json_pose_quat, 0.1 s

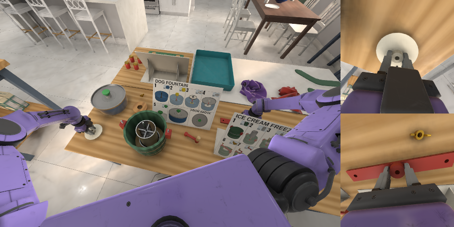R 336 -615 24, 0 0 -100, -50 -86 0, 40. L 565 403 26, 0 0 -100, -99 13 0, 31. Base. Head -16 58. Camera 117 -19 738, 52 -15 -84, -28 -96 0
{"right": {"position": [0.336, -0.615, 0.024], "rotation": [0.002, -0.965, 0.260, 0.000], "gripper": 0.040}, "left": {"position": [0.565, 0.403, 0.026], "rotation": [0.002, -0.660, 0.752, 0.000], "gripper": 0.031}, "base": [0.000, 0.000, 0.000], "head": [-0.279, 1.004]}

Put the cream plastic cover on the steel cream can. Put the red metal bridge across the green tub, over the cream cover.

{"right": {"position": [0.336, -0.615, 0.028], "rotation": [0.002, -0.966, 0.260, 0.000], "gripper": 0.030}, "left": {"position": [0.565, 0.403, 0.030], "gripper": 0.021}}
